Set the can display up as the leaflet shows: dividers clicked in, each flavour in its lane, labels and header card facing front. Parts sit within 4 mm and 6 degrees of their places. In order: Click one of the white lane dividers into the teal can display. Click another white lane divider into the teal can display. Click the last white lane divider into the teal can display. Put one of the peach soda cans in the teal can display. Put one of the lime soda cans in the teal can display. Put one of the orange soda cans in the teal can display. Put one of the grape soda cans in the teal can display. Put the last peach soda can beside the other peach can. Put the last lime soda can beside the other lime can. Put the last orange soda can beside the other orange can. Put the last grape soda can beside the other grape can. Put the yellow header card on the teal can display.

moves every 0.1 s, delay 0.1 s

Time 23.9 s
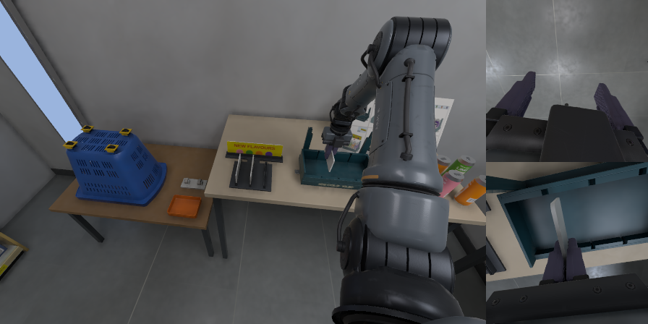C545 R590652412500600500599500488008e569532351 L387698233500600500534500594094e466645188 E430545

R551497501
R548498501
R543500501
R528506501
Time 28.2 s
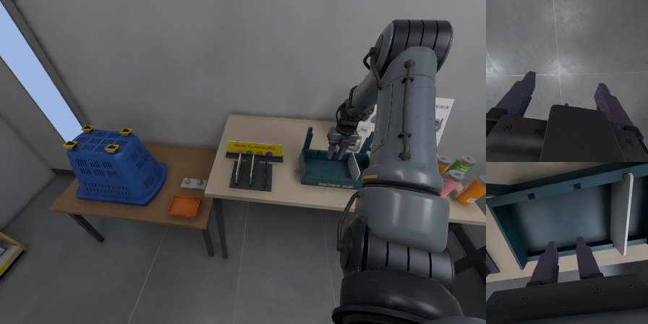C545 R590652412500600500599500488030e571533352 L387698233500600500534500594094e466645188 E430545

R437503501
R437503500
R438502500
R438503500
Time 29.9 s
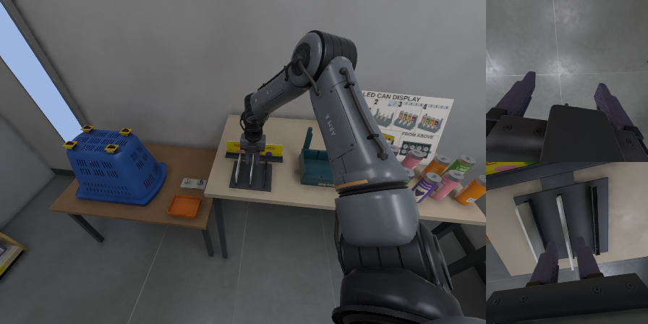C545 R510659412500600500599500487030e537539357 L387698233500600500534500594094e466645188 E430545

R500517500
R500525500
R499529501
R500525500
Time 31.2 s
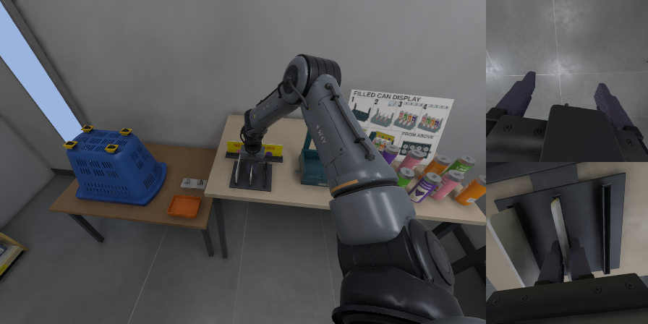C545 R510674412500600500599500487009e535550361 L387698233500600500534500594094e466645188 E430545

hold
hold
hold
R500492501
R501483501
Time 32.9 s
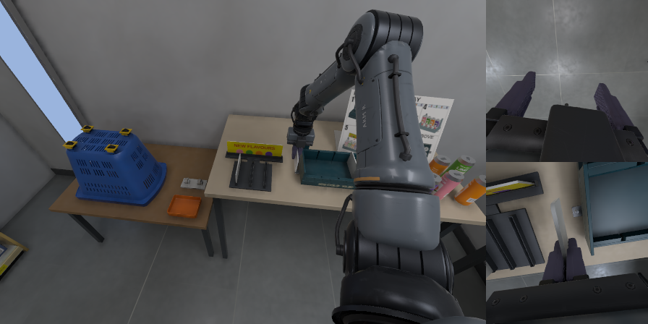C545 R557653413500600500599500487008e558531353 L387698233500600500534500594094e466645188 E430545

R551497501
R551497501
R551497501
R550498501
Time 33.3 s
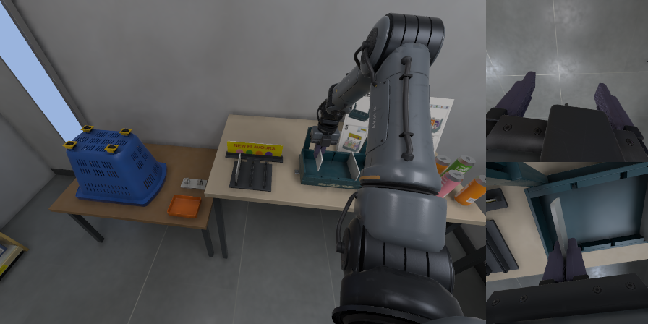C545 R580652413500600500599500488008e566531352 L387698233500600500534500594094e466645188 E430545

R547499501
R542500501
R527506500
R512511500
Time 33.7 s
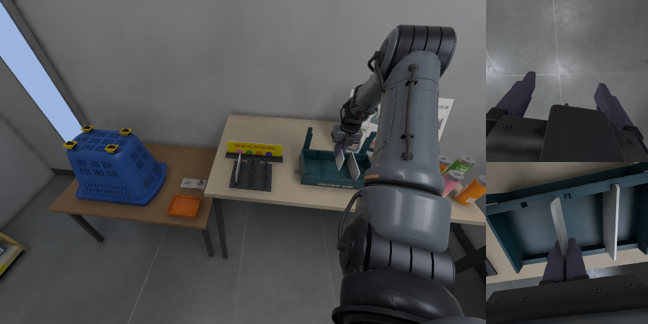C545 R599652414500600500599500488008e573535352 L387698233500600500534500594094e466645188 E430545

R503508500
hold
R500500501
hold
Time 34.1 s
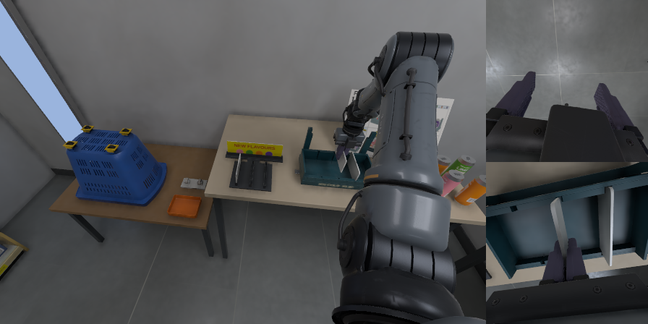C545 R600654414500600500599500488008e575537353 L387698233500600500534500594094e466645188 E430545

R500500500
hold
R500500500
R500504499
R500509499
R500513499
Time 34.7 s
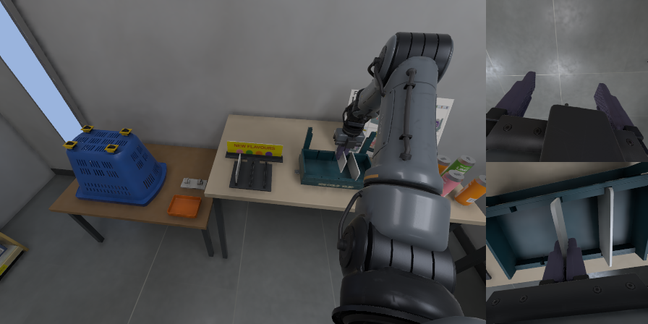C545 R601655414500600500599500487008e575538353 L387698233500600500534500594094e466645188 E430545

R500514500
R500515500
R500518500
R500517500
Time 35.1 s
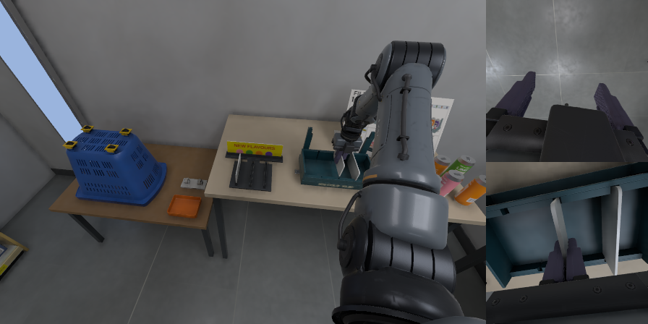C545 R600661413500600500599500487008e576542355 L387698233500600500534500594094e466645188 E430545

R500515500
R500511501
R500510500
R500508500
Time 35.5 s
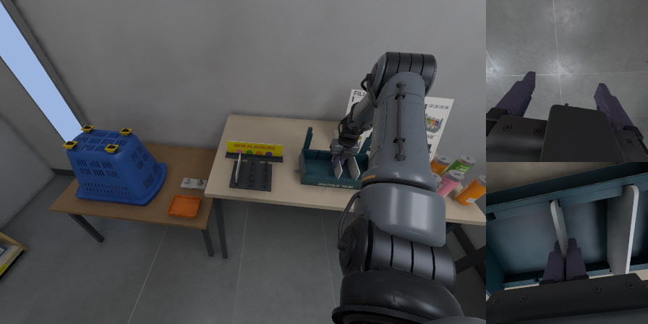C545 R601668413500600500599500488008e577547356 L387698233500600500534500594094e466645188 E430545

R500508500
R500508500
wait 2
R500505500
R500501500500500500522
hold
R500500500
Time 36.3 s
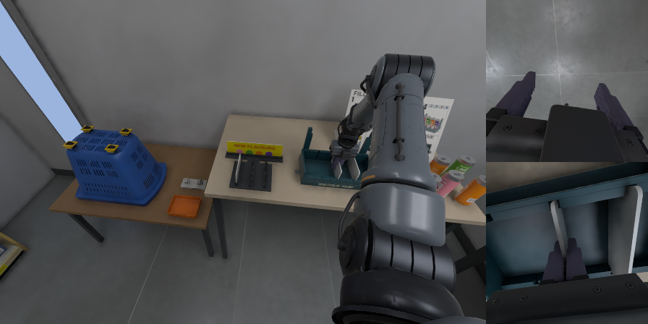C545 R601669413500600500599500487008e577547356 L387698233500600500534500594094e466645188 E430545

hold
hold
hold
R500499500
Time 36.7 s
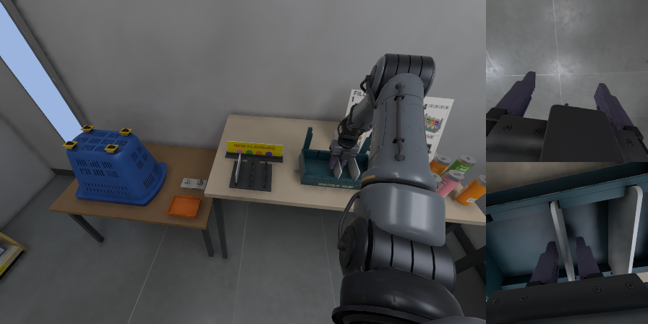C545 R601669413500600500599500487030e577547356 L387698233500600500534500594094e466645188 E430545

R500492500
R499483500
R496470500
R489461500
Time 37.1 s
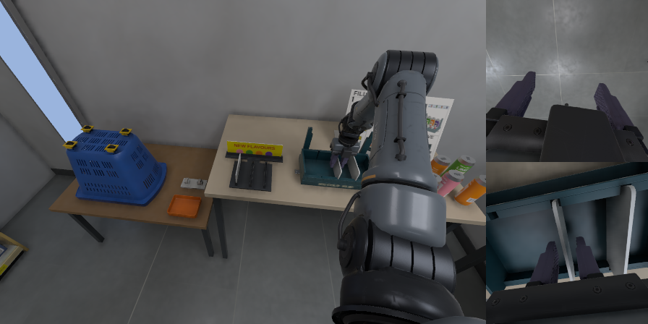C545 R600665413500600500599500487030e576545356 L387698233500600500534500594094e466645188 E430545

R471466500e482471492
R452479500
R442492500
R440500501
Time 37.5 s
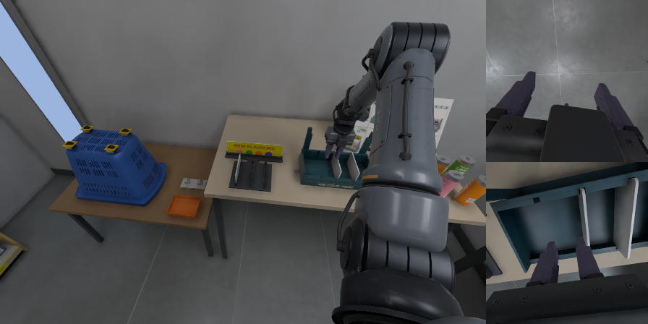C545 R588652413500600500599500488030e569533352 L387698233500600500534500594094e466645188 E430545

R440503500
R439503500
R439503501
R440503501
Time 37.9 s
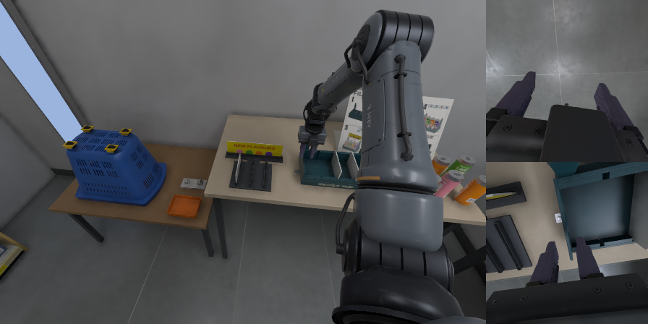C545 R562652414500600500599500488030e561530353 L387698233500600500534500594094e466645188 E430545

R440503501e476505505
R439503501e473507505
R439503500e473508505
R440503500e472510505
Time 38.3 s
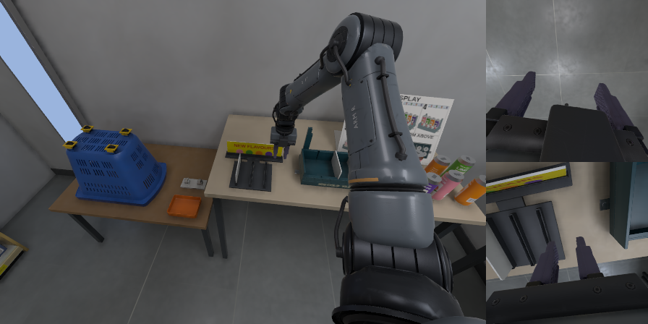C545 R535653414500600500599500487030e550532355 L387698233500600500534500594094e466645188 E430545

R440503501e469511504
R440503500e467512502
R445504500e468513501
R455506500
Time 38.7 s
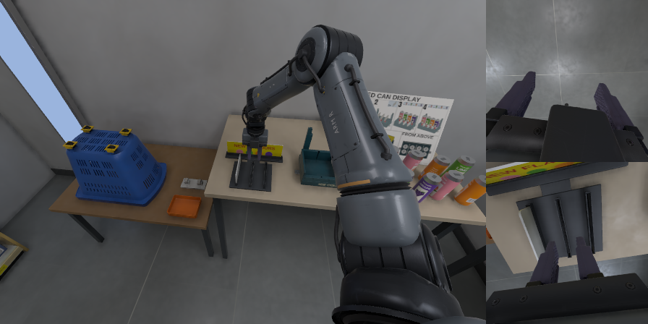C545 R508655414501600500599499487030e536537356 L387698233500600500534500594094e466645188 E430545

R472509500
R488511500
R497508501
hold
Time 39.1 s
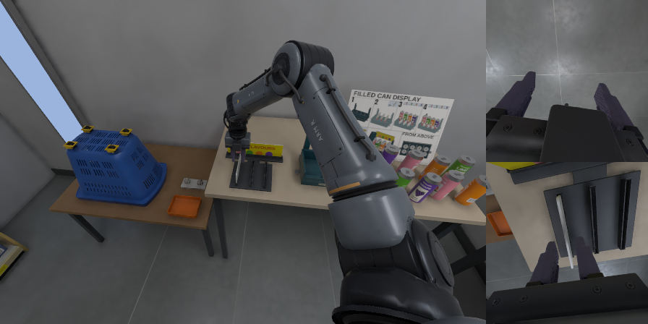C545 R495659414501600500599499487030e527543357 L387698233500600500534500594094e466645188 E430545

hold
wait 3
R501500500
hold
hold
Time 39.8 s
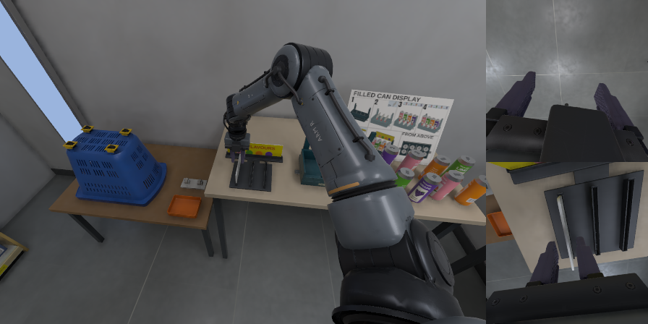C545 R495659414500600500599500487030e527544357 L387698233500600500534500594094e466645188 E430545

hold
R500508500
R500517500
R501525499
R500529499
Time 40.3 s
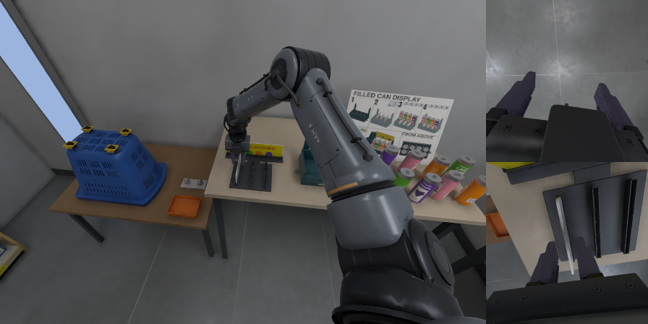C545 R495663414500600500599500487030e527546358 L387698233500600500534500594094e466645188 E430545

R500526500
R500518500
R500509500
hold
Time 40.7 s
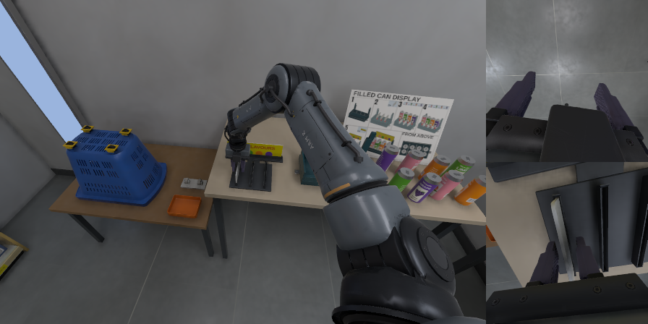C545 R495674414500600500599500488030e525554360 L387698233500600500534500594094e466645188 E430545

hold
R500500500500500500470
hold
hold
hold
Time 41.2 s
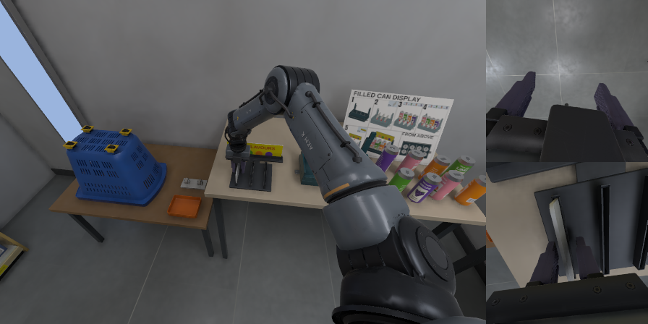C545 R495675414500600500599500487028e525554360 L387698233500600500534500594094e466645188 E430545

hold
hold
hold
hold
R501492500
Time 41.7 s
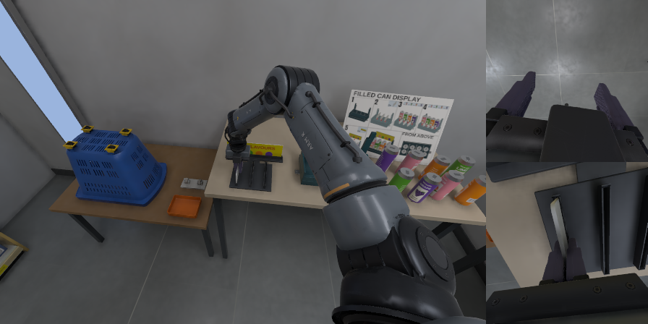C545 R495675414500600500599500487008e525554360 L387698233500600500534500594094e466645188 E430545

R503482500
R511470500
R523464500
R536470501
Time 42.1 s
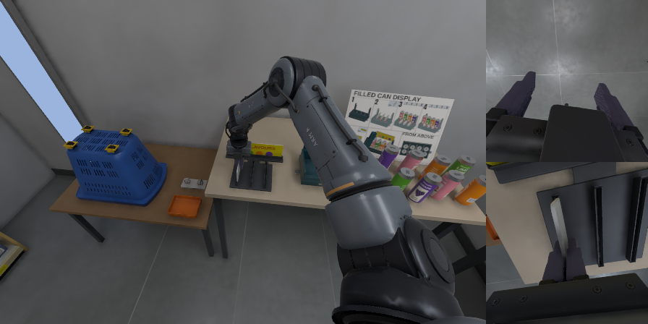C545 R497667414500600500599500487008e528548359 L387698233500600500534500594094e466645188 E430545

R547482501e529479496
R553490500e529484497
R553493501e528487497
R553495501e527490497
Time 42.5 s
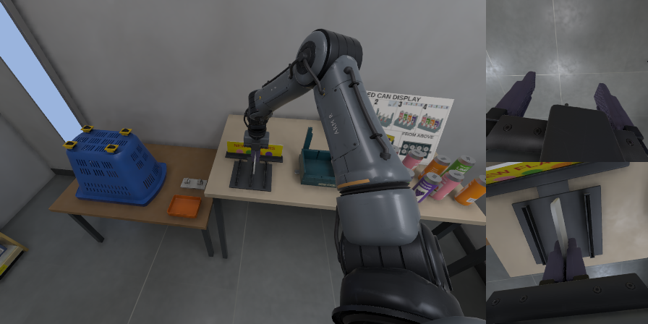C545 R516657414500600500599500487008e541538357 L387698233500600500534500594094e466645188 E430545

R554495501e525491496
R554495501e523492495
R553494501e522493495
R554494501e521494495
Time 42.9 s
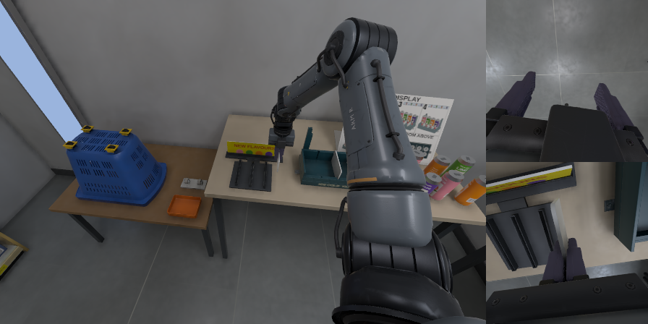C545 R540655415500600500599500487008e552534355 L387698233500600500534500594094e466645188 E430545

R554494502e519496496
R554495502e518499497
R553495501e518500497
R551496501e517502498
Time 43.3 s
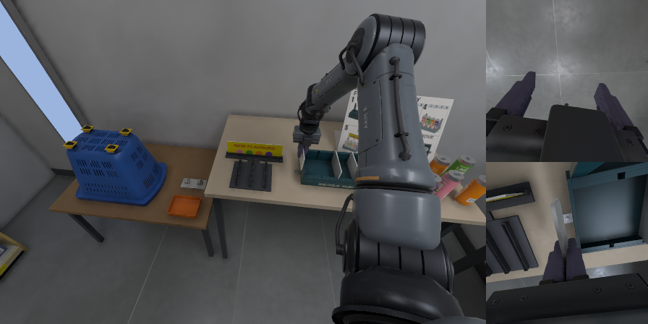C545 R563653415500600500599500488008e561532353 L387698233500600500534500594094e466645188 E430545

R545498501e515504499
R530504501e510507501
R514510500
R504508500
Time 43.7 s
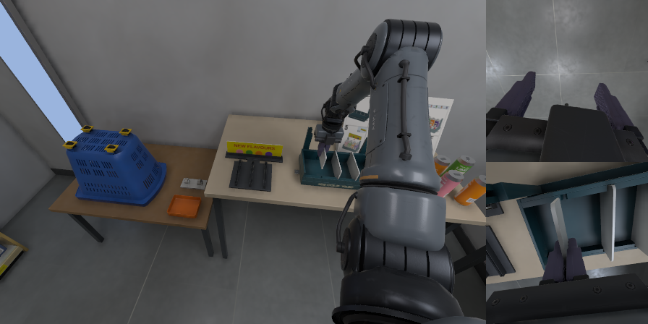C545 R582652416500600500599500488008e567534353 L387698233500600500534500594094e466645188 E430545

R501503500
hold
hold
hold
hold
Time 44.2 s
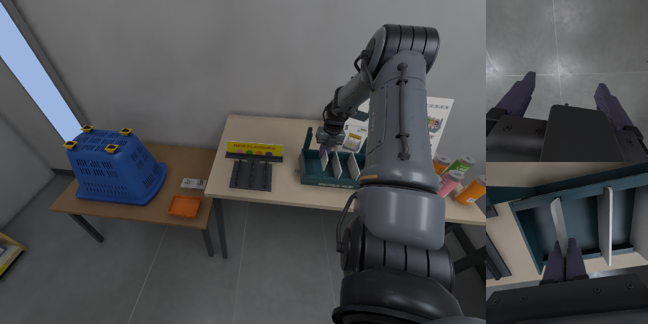C545 R583654416500600500599500487008e568535354 L387698233500600500534500594094e466645188 E430545

hold
hold
R499499500
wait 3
R500505500
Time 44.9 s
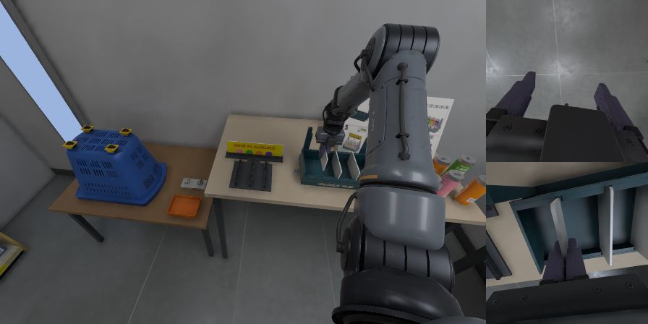C545 R583654416500600500599500487008e568535354 L387698233500600500534500594094e466645188 E430545

R500510500
R500512500
R500513500
R500516500
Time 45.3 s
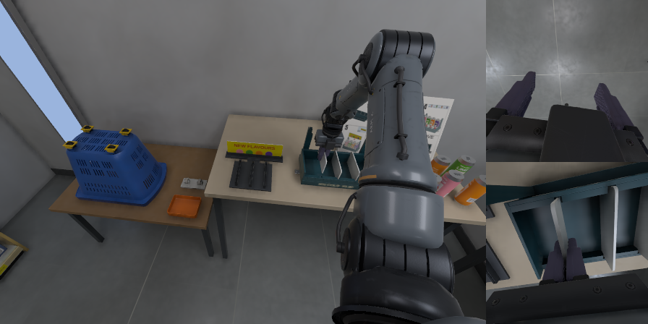C545 R583658416500600500599500487008e568537355 L387698233500600500534500594094e466645188 E430545

R500518500
R500517500
R500515500
R500512501
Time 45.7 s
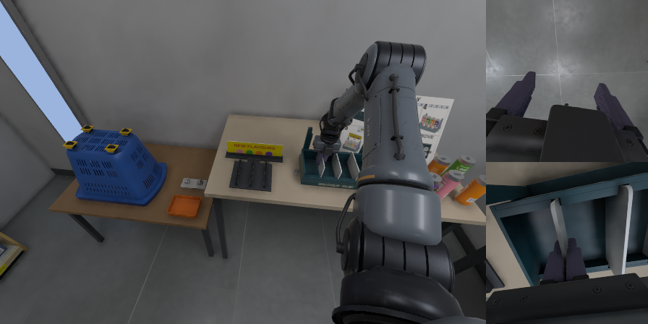C545 R583666415500600500599500487008e569542357 L387698233500600500534500594094e466645188 E430545

R500510500
R500508500
R500508500
hold
hold
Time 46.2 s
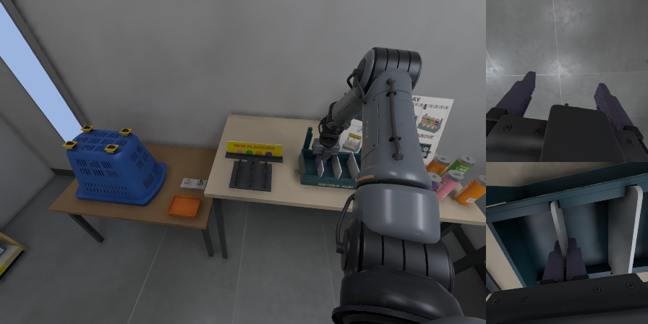C545 R583669416500600500599500487008e570545358 L387698233500600500534500594094e466645188 E430545

R500504500
R500501500500500500522
hold
hold
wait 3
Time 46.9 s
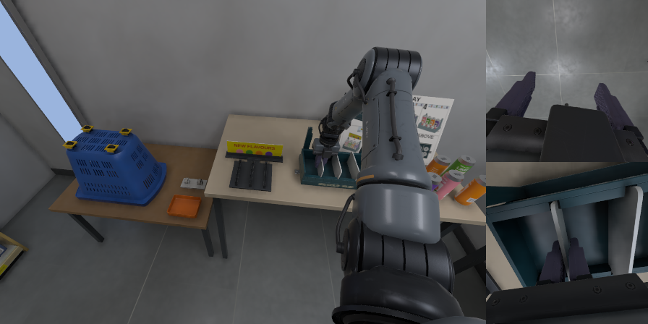C545 R583669416500600500599500487020e570545358 L387698233500600500534500594094e466645188 E430545

R500498500
R500491500
R501482500
R505470502500499500500
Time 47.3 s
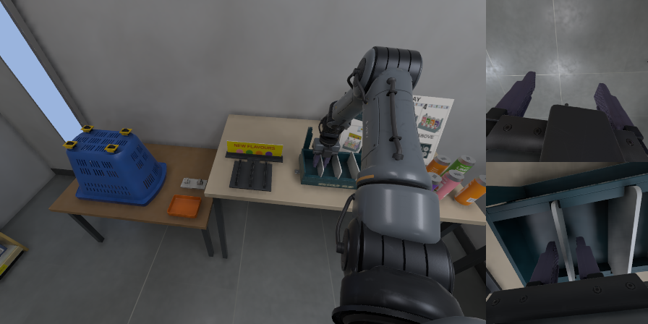C545 R583667416500600500599500487030e570544358 L387698233500600500534500594094e466645188 E430545

R510459505500498500538
R519453509500497500500
R529453513500497500500
R538457517499496501500
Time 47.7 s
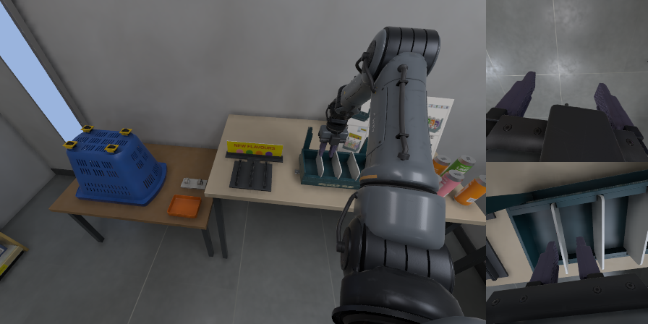C545 R588651418500600500600500490030e569535353 L387698233500600500534500594094e466645188 E430545

R542463519499494501500
R541471517500494500500
R535475515500495499500
R525483511500497500500
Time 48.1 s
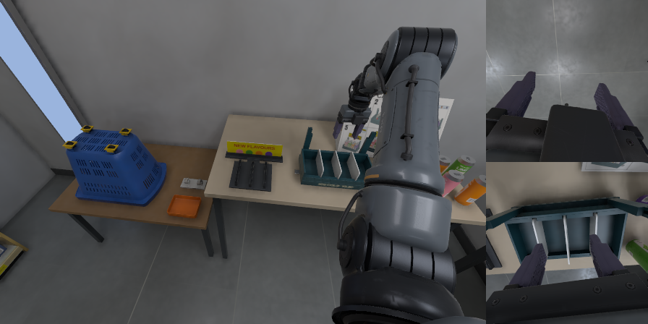C545 R605634425500600500600500498068e575536352 L387698233500600500534500594094e466645188 E430545

R516489507500498500500
R508496503
hold
hold
